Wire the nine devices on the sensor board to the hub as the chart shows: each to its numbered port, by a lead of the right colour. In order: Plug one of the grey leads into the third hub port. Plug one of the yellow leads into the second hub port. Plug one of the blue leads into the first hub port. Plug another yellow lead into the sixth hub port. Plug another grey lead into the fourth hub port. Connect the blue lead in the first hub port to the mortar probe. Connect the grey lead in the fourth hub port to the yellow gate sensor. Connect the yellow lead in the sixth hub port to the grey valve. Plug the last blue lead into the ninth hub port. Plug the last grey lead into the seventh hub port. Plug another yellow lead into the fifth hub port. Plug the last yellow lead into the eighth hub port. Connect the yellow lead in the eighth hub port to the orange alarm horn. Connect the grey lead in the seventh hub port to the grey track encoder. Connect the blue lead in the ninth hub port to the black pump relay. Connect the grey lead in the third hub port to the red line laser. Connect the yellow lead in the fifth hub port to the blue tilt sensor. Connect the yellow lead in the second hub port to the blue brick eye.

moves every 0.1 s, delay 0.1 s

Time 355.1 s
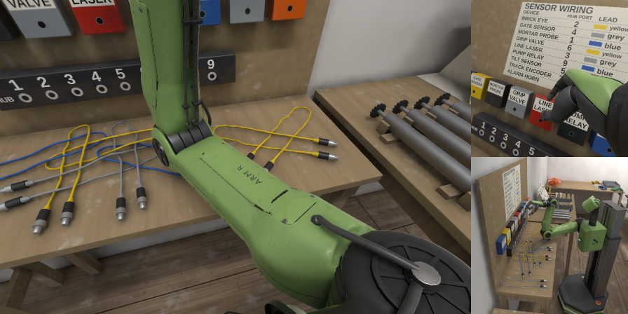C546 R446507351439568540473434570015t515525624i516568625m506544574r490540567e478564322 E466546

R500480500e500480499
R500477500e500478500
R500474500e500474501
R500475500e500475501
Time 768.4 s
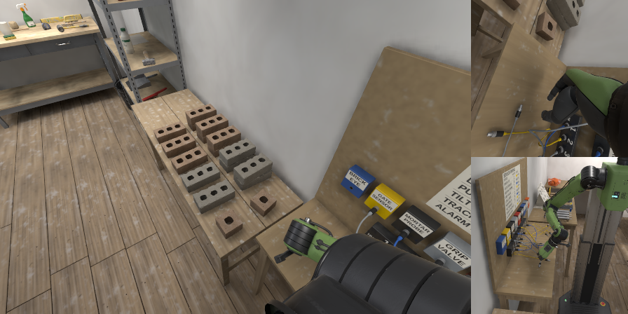C546 R566674315558575469501538593014t514526624i515568626m506543574r490541566e594611264 E466546

B500501458
R500501500 B500501448
B500501439
B500501432
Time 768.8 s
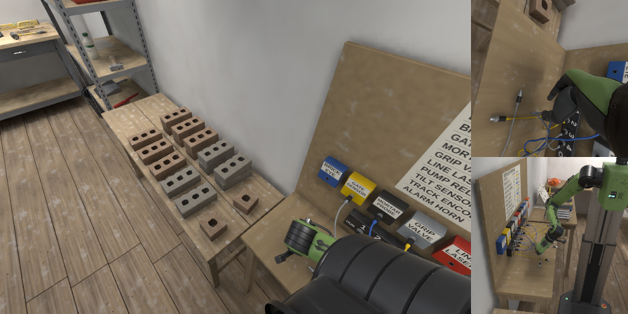C546 R566675315559575469501538593014t514526624i515568626m506543574r490541566e594611265 E466546

B500501427
B500501424
B501501423
B501501424
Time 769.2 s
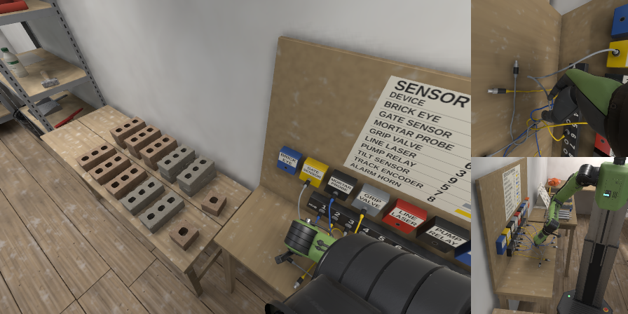C546 R566675315558575469501538593014t514526624i515568626m506543574r490541566e593611266 E466546

B500501426
B500501431
B501501438
B501501446
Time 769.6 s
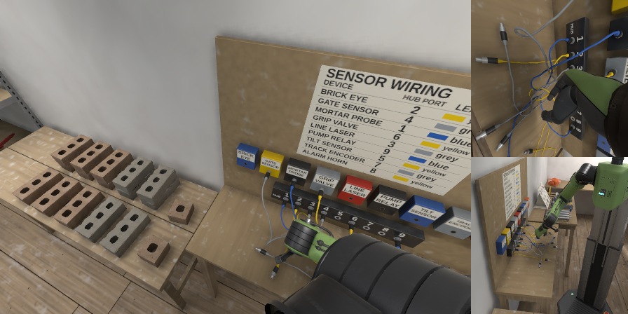C546 R566675315558575469501538593014t514526624i515568626m506543574r490541566e593611265 E466546

B501501455
B501501466
B500501478
R499499501 B500501490
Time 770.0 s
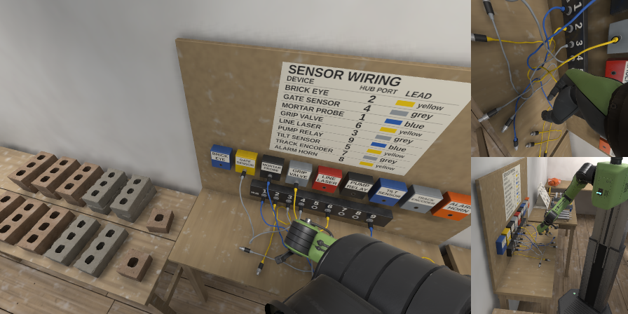C546 R566675315558575469501538593014t514526624i515568626m506543574r490541566e595611263 E466546

hold
hold
hold
hold
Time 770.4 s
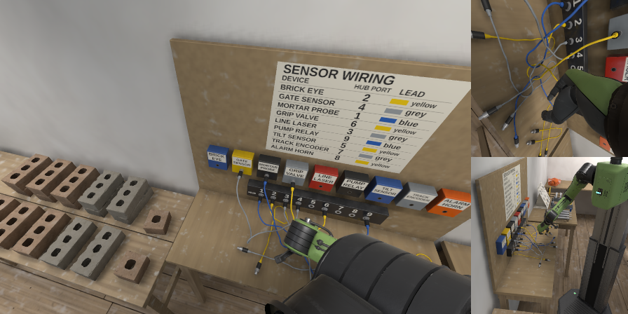C546 R566675315558575469501538593014t514526624i515568626m506543574r490541566e595611263 E466546

hold
R501501498500504499500
R502502498500508499500
R503503497501512498500
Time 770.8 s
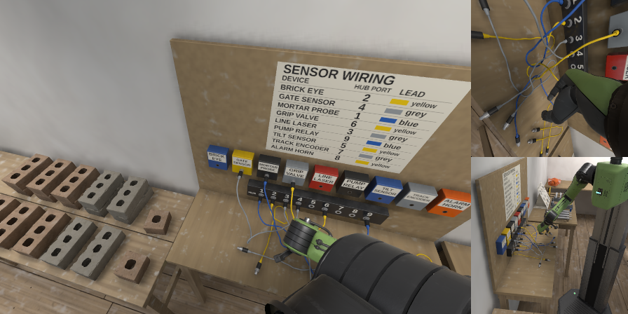C546 R566675315557575466505538592014t514526624i515568626m506543574r490541566e594611264 E466546

R504504496501515498500
R504505494501517497500
R504505494501518497500
R504506494502517496500
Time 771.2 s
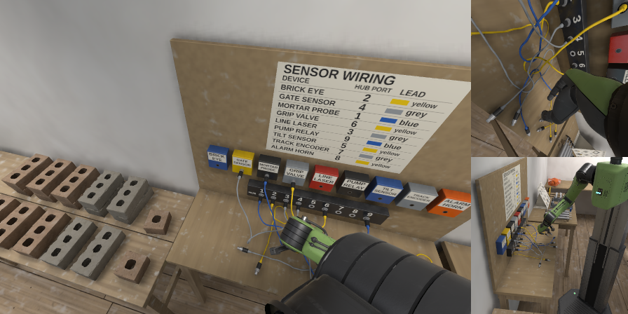C546 R568677312550573453531535588014t514526624i515568626m506543574r490541566e590616264 E466546

R505507493502517496500
R505507493502517496500
R505507493503517496500
R505508493504517496500
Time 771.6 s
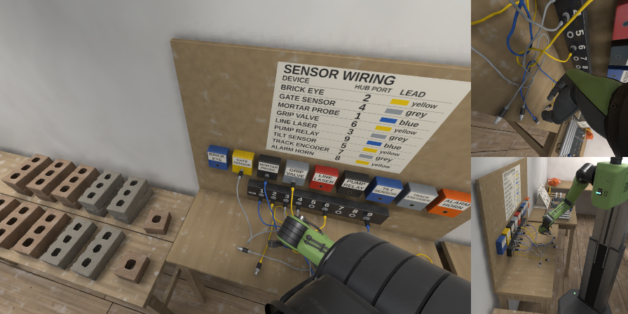C546 R569680308541572444554530578014t514526624i515568626m506543574r490541566e586619264 E466546

R505510492504517495500
R506511491504517495500
R505511492505516495500
R505512492506516495500
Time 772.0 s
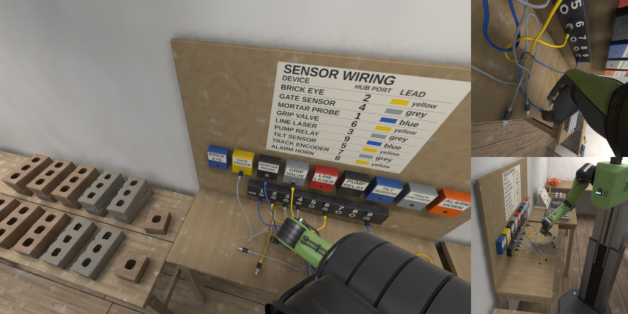C546 R571685305532573440572522565014t514526624i515568626m506543574r490541566e584621263 E466546

R506513491506516495500
R506514490507516495500
R505514491507515495500
R505513491506514495500
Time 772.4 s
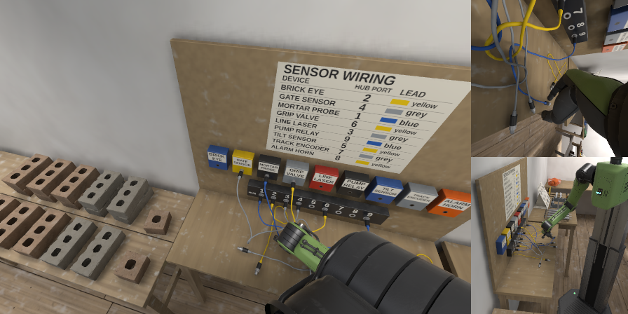C546 R573691301522578441589509545014t514526624i515568626m506543574r490541566e581623262 E466546

R504512492506514494500
R504510493506512495500
R503508494505510496500
R502507495503508496500
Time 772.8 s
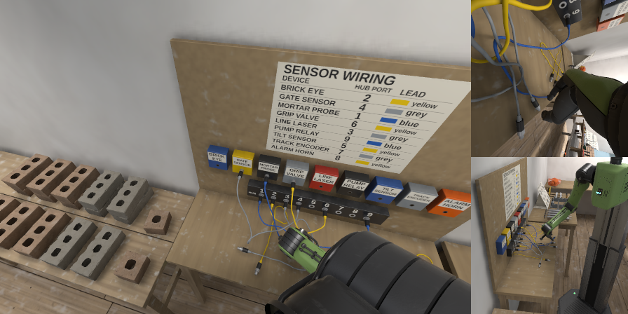C546 R575696297517581444596499528014t514526624i515568626m506543574r490541566e578624261 E466546

R501505496502506497500
hold
hold
hold
